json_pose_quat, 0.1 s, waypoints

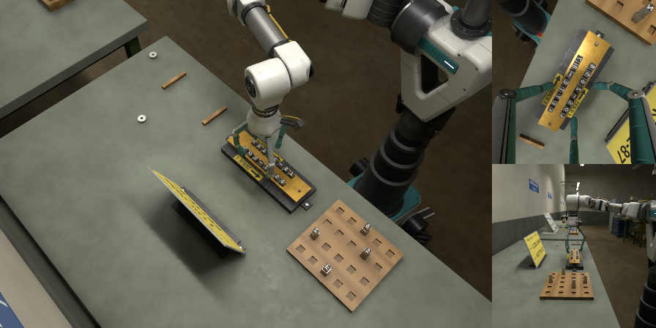R 484 -116 80, -1 2 -100, 99 16 -1, 93, tips 0 -53 199, 45 26 200, -46 27 200. Base. Camera 878 383 1090, -29 -43 -85, -83 56 0
{"arm": {"position": [0.484, -0.116, 0.080], "rotation": [0.009, -0.648, -0.761, -0.004], "gripper": 0.093, "thumb": [0.000, -0.053, 0.199], "index": [0.045, 0.026, 0.200], "middle": [-0.046, 0.027, 0.200]}, "base": [0.000, 0.000, 0.000]}

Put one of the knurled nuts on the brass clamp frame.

{"arm": {"position": [0.487, -0.156, 0.083], "rotation": [0.006, -0.645, -0.764, -0.007], "gripper": 0.071, "thumb": [0.000, -0.041, 0.199], "index": [0.035, 0.020, 0.200], "middle": [-0.036, 0.021, 0.200]}}
